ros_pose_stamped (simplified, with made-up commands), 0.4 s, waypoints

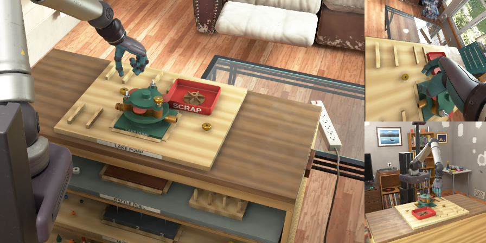R 617 -165 122, -6 8 -100, 57 -82 -10, 33, tips 14 22 124, 23 71 125, 6 71 125, -10 41 65, -22 39 60. Camera -941 -431 1107, 80 5 -60, 9 -100 3
pose: {position: {x: 0.6165, y: -0.1653, z: 0.1224}, orientation: {x: -0.953, y: -0.300, z: 0.018, w: 0.046}}
gripper: {position: 0.0332}
thumb: {thumb_x: 0.0145, thumb_y: 0.0225, thumb_z: 0.1238}
index: {index_x: 0.0235, index_y: 0.0709, index_z: 0.1253}
middle: {middle_x: 0.0061, middle_y: 0.0705, middle_z: 0.1248}
ring: {ring_x: -0.0102, ring_y: 0.0407, ring_z: 0.0655}
little: {little_x: -0.0216, little_y: 0.0387, little_z: 0.0597}

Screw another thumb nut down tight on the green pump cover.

pose: {position: {x: 0.6468, y: -0.1450, z: 0.0528}, orientation: {x: -0.857, y: -0.513, z: 0.025, w: 0.042}}
gripper: {position: 0.0330}
thumb: {thumb_x: 0.0146, thumb_y: 0.0223, thumb_z: 0.1239}
index: {index_x: 0.0234, index_y: 0.0709, index_z: 0.1252}
middle: {middle_x: 0.0061, middle_y: 0.0697, middle_z: 0.1247}
ring: {ring_x: -0.0102, ring_y: 0.0408, ring_z: 0.0652}
little: {little_x: -0.0211, little_y: 0.0392, little_z: 0.0593}
